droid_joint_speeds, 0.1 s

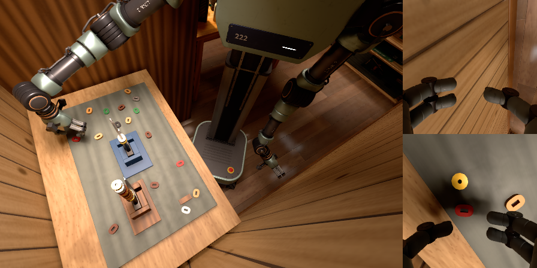R joints 7 52 59 54 -79 -132, 391 -635 823, -1 2 -100, -31 95 2, 41, tips 0 -30 130, 12 28 131, -12 28 131. L joints -7 -7 31 -85 -51 106, 201 331 554, 18 71 -69, -77 -33 -54, 33, tips 0 26 130, 12 -24 131, -12 -24 131. Torso joints 784. Base. Camera 646 -92 1547, -49 -4 -87, -24 97 9

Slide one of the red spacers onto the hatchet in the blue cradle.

[0.11, -0.13, -0.24, -0.14, 0.14, -0.12, 0.67, 0.000, 0.000, 0.000, 0.000, 0.000, 0.000, 0.000, 0.000, 0.000, 0.00, 0.00, 0.00, 0.00, 0.00, 0.00, 0.74, 0.000, 0.000, 0.000, 0.000, 0.000, 0.000, 0.000, 0.000, 0.000, 0.000, 0.000, 0.000, 0.00]
